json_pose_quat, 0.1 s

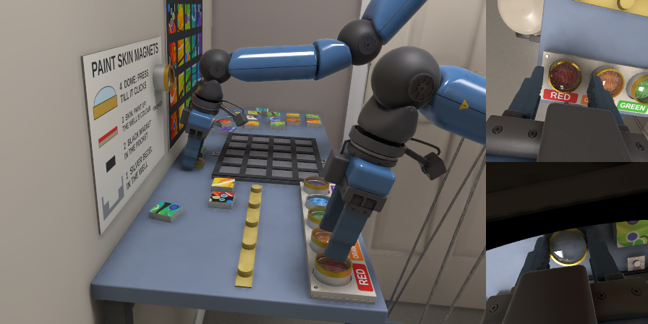R 665 -166 16, 25 -3 -97, -10 -99 1, 50. L 425 255 70, 25 -2 -97, -10 -99 0, 59. Base. Camera 568 732 362, -3 -93 -36, -100 1 4
{"right": {"position": [0.665, -0.166, 0.016], "rotation": [0.010, 0.991, -0.050, 0.126], "gripper": 0.050}, "left": {"position": [0.425, 0.255, 0.070], "rotation": [0.006, 0.991, -0.051, 0.124], "gripper": 0.059}, "base": [0.000, 0.000, 0.000]}

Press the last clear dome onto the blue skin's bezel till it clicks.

{"right": {"position": [0.665, -0.166, 0.021], "gripper": 0.040}, "left": {"rotation": [0.007, 0.991, -0.051, 0.125]}}
